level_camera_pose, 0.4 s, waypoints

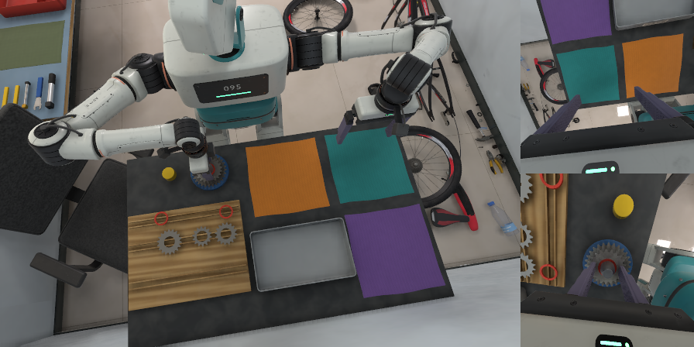R -196 893 318, 0 100 0, -16 0 99, 55. L 267 721 349, 0 100 0, -99 0 -15, 128. Base. Camera 939, -2 95 32, 100 3 0
R451723329500600500484500599055 L567680337500600500401500485128 B500500500

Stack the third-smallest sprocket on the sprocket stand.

R449713326500600500484500599055
